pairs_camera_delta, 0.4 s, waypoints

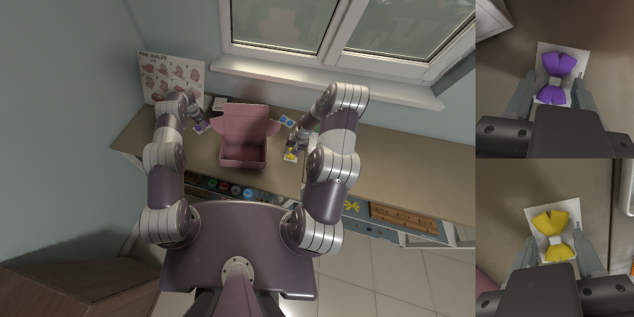R 292 -35 861, 0 48 88, 95 26 -14, 50. L -224 -203 953, 6 35 93, 68 67 -29, 50. Base. Camera 756, 0 -49 -87

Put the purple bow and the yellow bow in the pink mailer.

R: position x=+0 y=+3 z=+6 rotation rx=+0.2 ry=+0.0 rz=+0.0 | L: position x=+0 y=+2 z=+6 rotation rx=+0.2 ry=+0.0 rz=-0.1 | base forward=+0 left=+0 turn_left=+0.0
